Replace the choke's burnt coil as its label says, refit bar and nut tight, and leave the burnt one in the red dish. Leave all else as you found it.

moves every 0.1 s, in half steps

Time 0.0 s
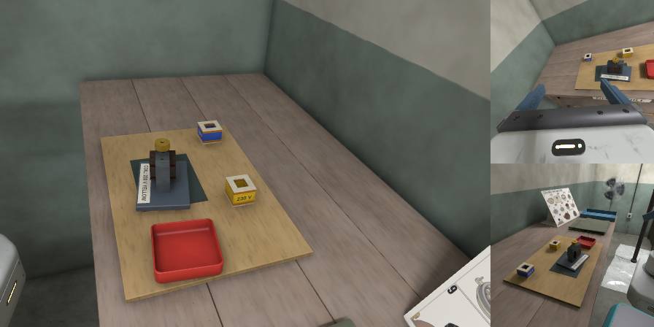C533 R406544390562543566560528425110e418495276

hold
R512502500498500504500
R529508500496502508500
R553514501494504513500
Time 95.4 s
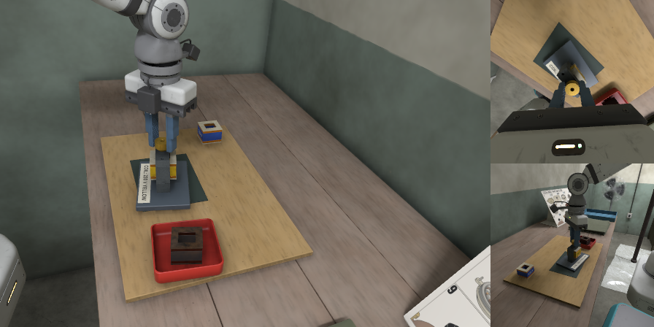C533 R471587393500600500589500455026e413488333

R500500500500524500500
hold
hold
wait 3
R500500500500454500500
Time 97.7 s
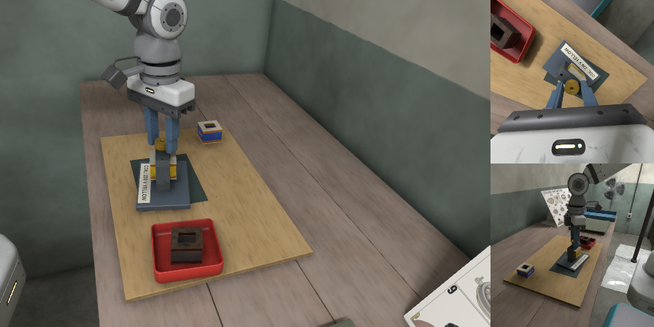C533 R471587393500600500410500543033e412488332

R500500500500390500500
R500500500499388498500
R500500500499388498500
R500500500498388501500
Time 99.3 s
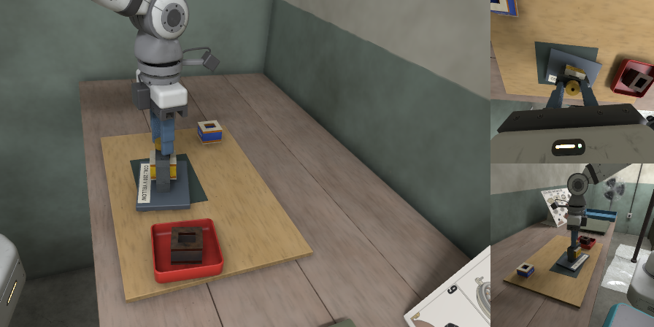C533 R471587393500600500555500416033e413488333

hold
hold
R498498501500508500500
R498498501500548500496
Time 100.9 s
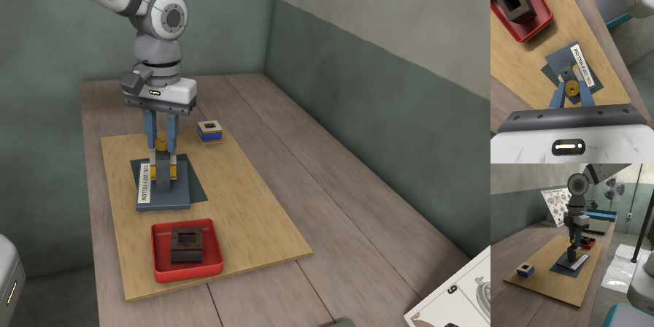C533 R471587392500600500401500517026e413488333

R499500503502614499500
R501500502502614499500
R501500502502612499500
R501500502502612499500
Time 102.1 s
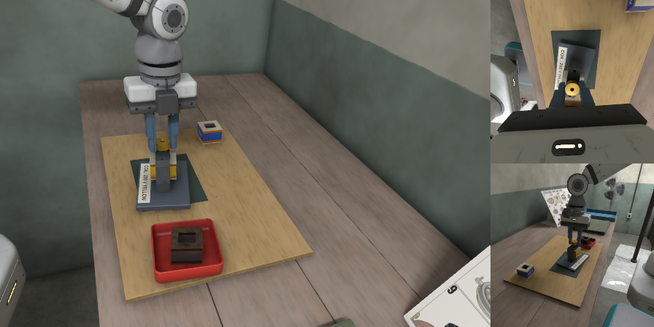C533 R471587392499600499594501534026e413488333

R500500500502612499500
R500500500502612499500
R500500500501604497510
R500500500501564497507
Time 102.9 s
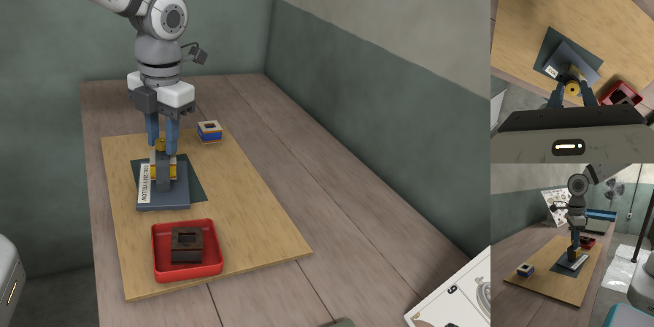C533 R471587393500600500584500446033e413488333

R500500500500454500500
R500500500500406500500
R500500500500390500500
R500498500500388500500
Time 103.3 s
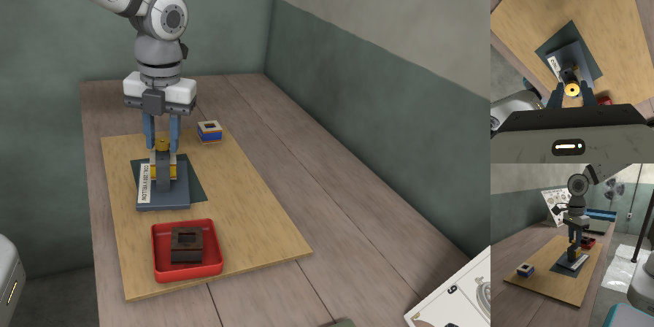C533 R471587393500600500600500497033e413488333

R500498500500388500500
R500500500500388500500
R500500500499388498500
R500500500499390498500
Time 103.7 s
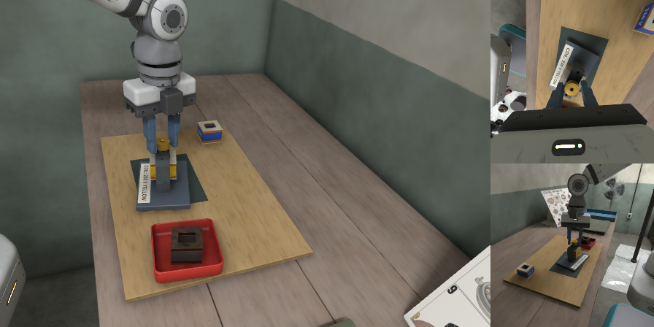C533 R471587393500600500569500573033e413488333

R500500500500390500500
R500500500498388501500
R500500500498388501500
R500500500500388500500
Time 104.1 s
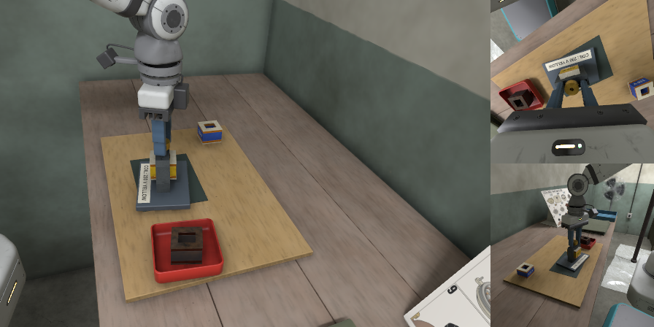C533 R471587393500600500492500600033e413488333

R500500500500388500500
R499498498499388498500
R500500500499388498500
R500500500500388500500
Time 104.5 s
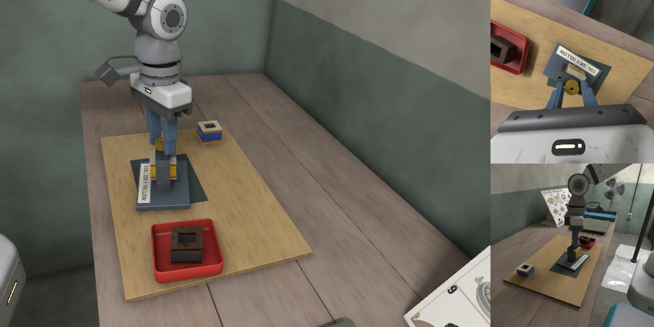C533 R471587392500600500421500561033e413488333

R500500500500390500500
R500500500500390500500
R500498500499388498500
R500500500499388498500
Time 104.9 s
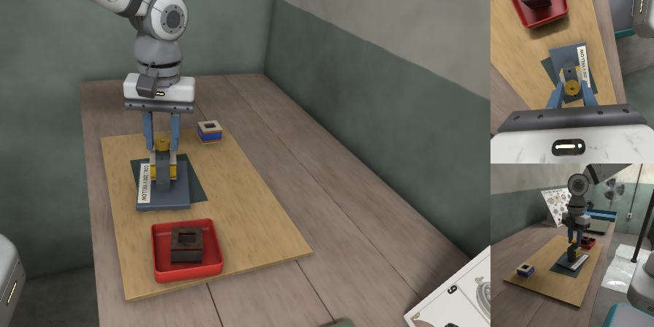C533 R471587393500600500402500482033e413488333

R500500500500388500500
R500500500498388501500
R500500500499388498500
R500500500499388498500
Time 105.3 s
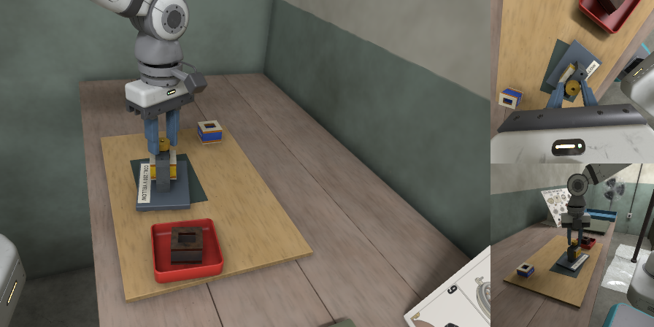C533 R471587393500600500448500415033e413488333

R499498498500390500500
R500500500500390500500
R500500500500388500500
R500500500500396500500
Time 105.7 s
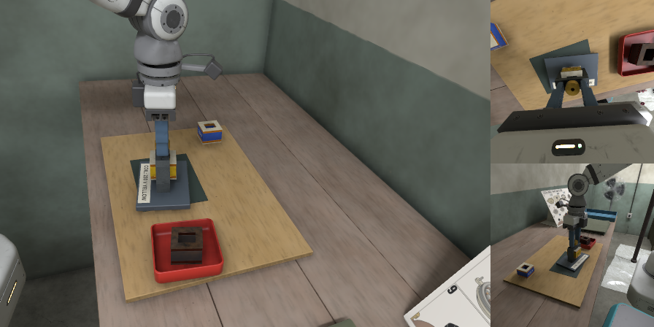C533 R471587392500600500528500404033e413488333

R500500500500434500500
hold
hold
R500498500500500500490
hold
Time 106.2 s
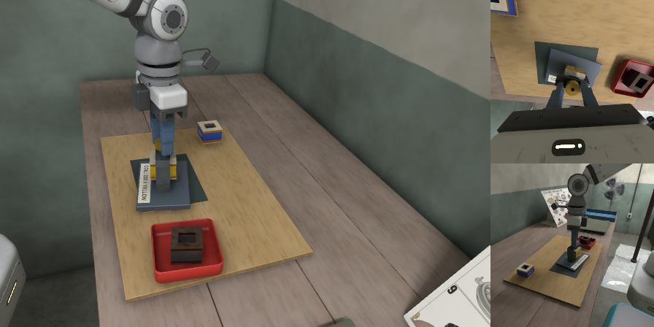C533 R471587393500600500555500416033e413488333

R500500500
hold
R498500501500508500500
R498500501500548500500
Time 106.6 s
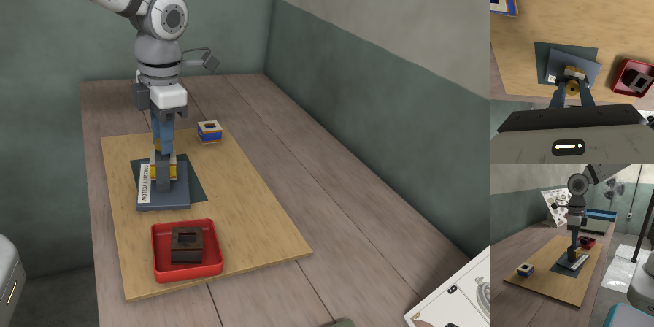C533 R471587392500600500553500415026e413488333

R498500501500588500496
R498500501500608500500
R498500501500612500500
R498500501500612500500
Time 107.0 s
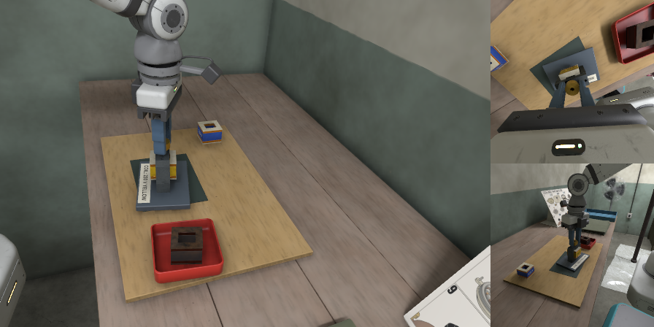C533 R471587392500600500483500402026e413488333

R498500501500612500500
R499500503502614499500
R499500503502614499500
R499500503502612499500
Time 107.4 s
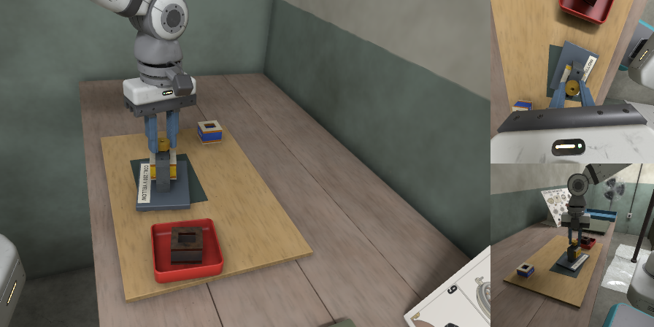C533 R471587392500600499415500447026e413488333

R499502503502612499500
R499502503502612499500
R499502503502614499500
R499502503502614499500
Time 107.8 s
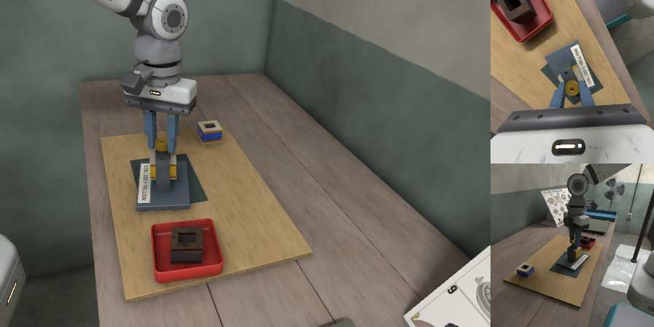C533 R471587392500600499404500527026e413488333

R499502503502612499500
R501502502502612499500
R501502502502614499500
R501502502502614499500
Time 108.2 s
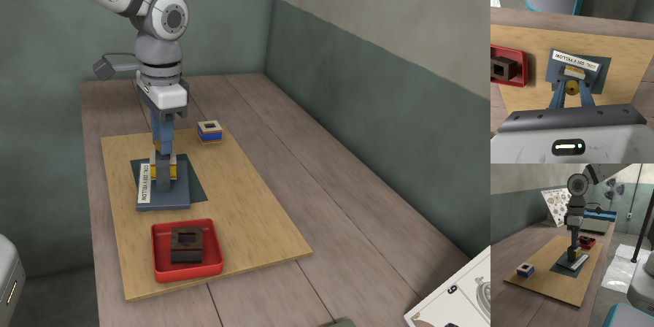C533 R471587392499600500456500590026e413488333

R501502502502612499500
R501502502502612499500
R501502502501612497500
R501502502501614497500
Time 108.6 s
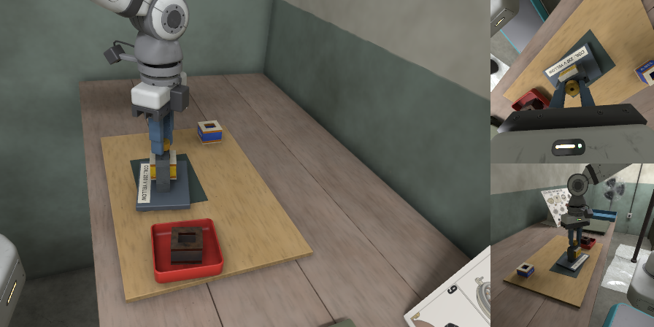C533 R471587392499600500537500593026e413488333

R501502502502614499500
R501502502502612499500
R500502500502612499500
R500502500502614499500
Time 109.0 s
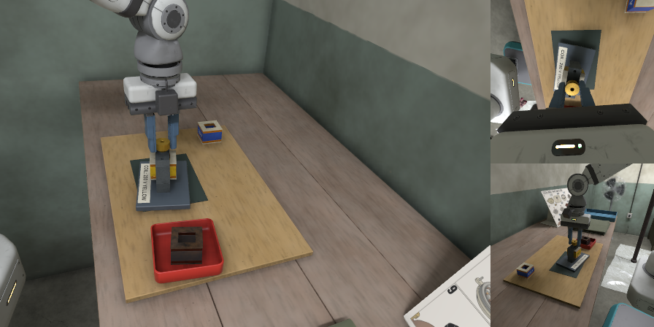C533 R471587392500600500594501535026e413488333

R500502500502614499500
R500502500502612499500
R500502500502604499510
R500502500502566499507
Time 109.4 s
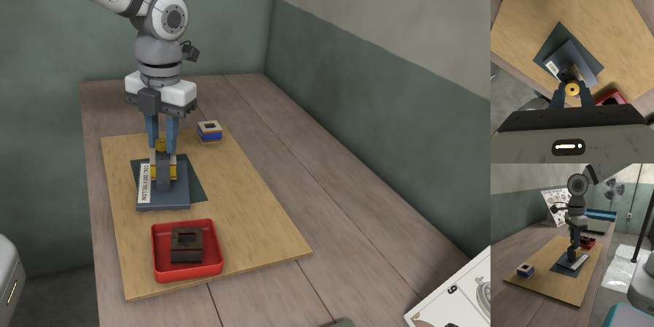C533 R471587392500600500590500456026e413488333

R500502500502526499500
hold
hold
hold
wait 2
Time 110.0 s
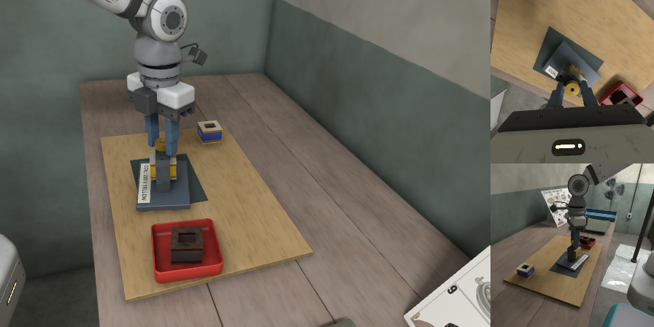C533 R471588392500600500584500446033e413488333

R500498500500454500500
R500498500497406499500
R500500500497390499500
R498500501500390500500
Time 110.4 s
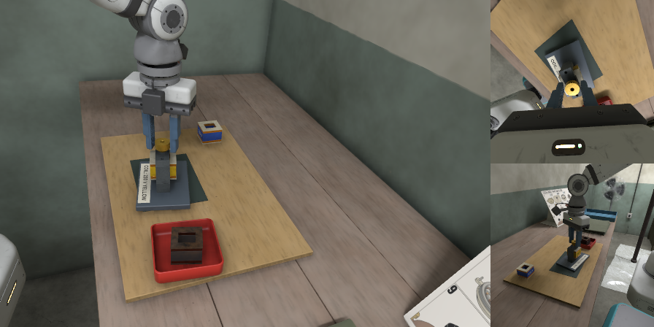C533 R471588392500600500600500498033e413488333

R500498500500388500500
R500498500500388500500
R500500500500388500500
R500500500500388500500
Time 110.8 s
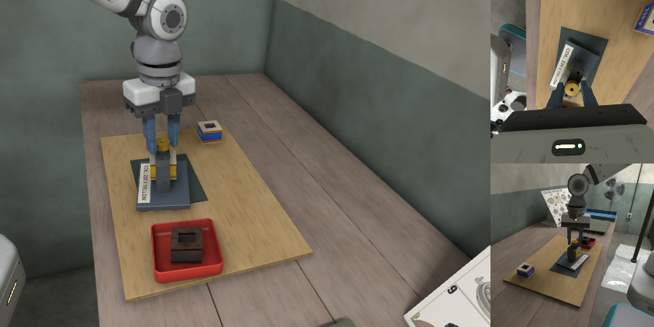C533 R471587393500600500576500565033e413488333

R500498500500388500500
R500498500498388501500
R500500500497390499500
R500500500499390498500
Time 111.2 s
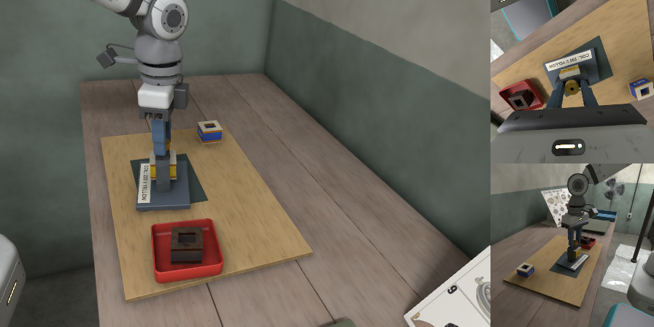C533 R471587393500600500492500600033e413488333

R500498500500388500500
R500498500500388500500
R500500500500388500500
R500500500500388500500
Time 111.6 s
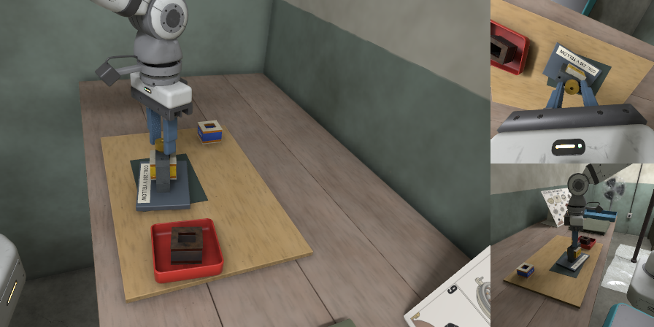C533 R471587393500600500421500561033e413488332

R500498500498388501500
R500498500497388499500
R500500500499390498500
R499500498500390500500
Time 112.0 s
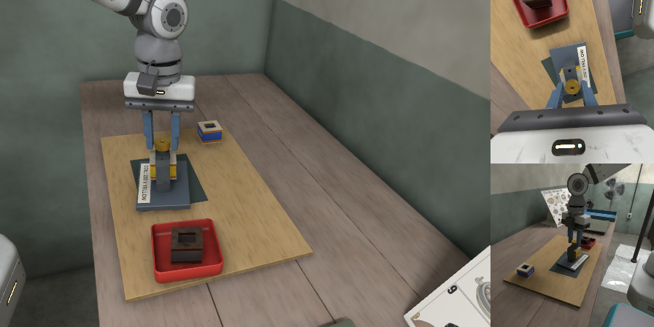C533 R471587393500600500402500482033e413488333

R500498500500388500500
R500498500500388500500
R500498500500388500500
R500500500500388500500
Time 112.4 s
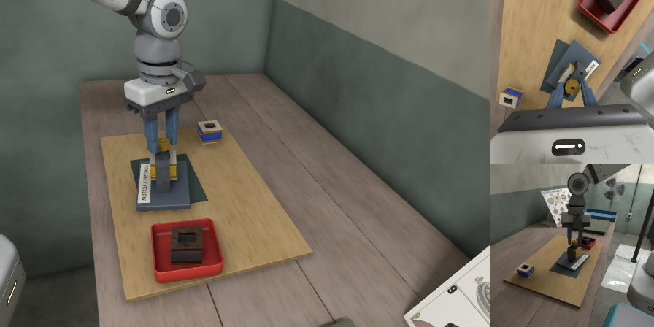C533 R471587393500600500448500415033e413488332

R500500500500388500500
R500500500500390500500
R500498500500390500500
R500498500499396498500
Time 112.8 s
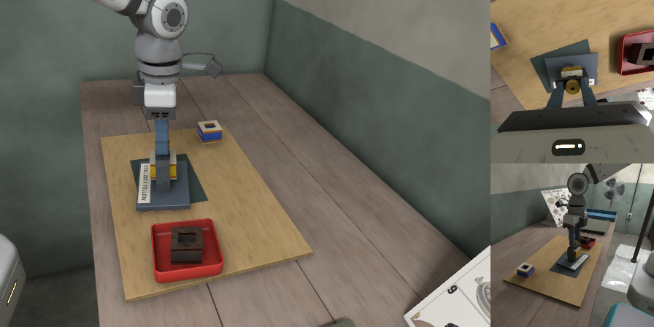C533 R471587393500600500528500404033e413488333

R500498500499434498500
R500500500500476500500
hold
R500500500500500500490
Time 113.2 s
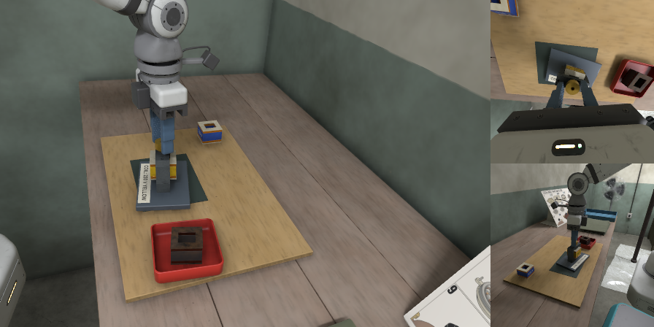C533 R471587393500600500555500416033e413488333

hold
hold
hold
hold
hold
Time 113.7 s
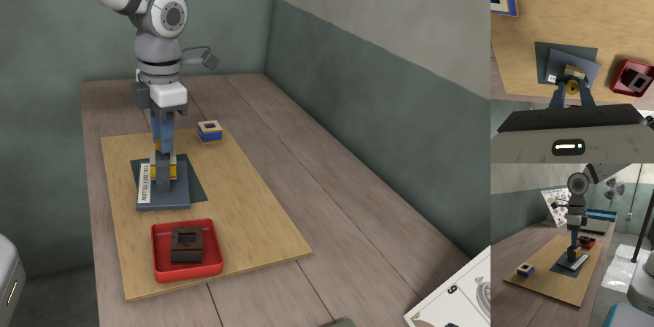C533 R471587392500600500555500416026e413488333

R498500501500508500496
R498500501500544500500
R498500501501584502500
R498500501501604502500
